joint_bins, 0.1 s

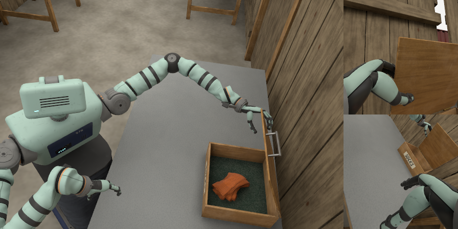R joints 89 53 -42 131 111 -95 59, 415 -24 141, 0 0 -100, 42 91 0, 81, tips 13 -11 103, 18 89 104, 3 89 105. L joints 39 112 -37 82 72 16 76, 633 574 252, 80 -39 -45, -60 -57 -57, 40, tips 13 -13 105, 18 -66 105, 4 -66 105. Torso joints 120. Base. Camera 864 -165 1049, -47 48 -74, 67 74 5

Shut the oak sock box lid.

128 128 128 128 128 128 128 255 128 128 128 128 128 128 128 128 128 125 140 118 138 121 150 118 127 128 128 128 128 128 128 128 128 128 128 128 128 128
